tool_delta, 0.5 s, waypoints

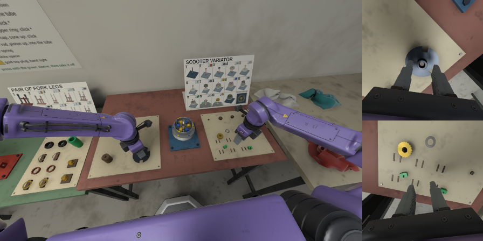R 281 529 290, 0 100 0, 85 0 53, 33. L -193 547 239, 0 100 1, 61 1 -79, 42. Base. Head -9 53. Camera 604, 0 79 61, 100 0 0

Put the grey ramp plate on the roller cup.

R500500500 L498499526499500499500 B500500500
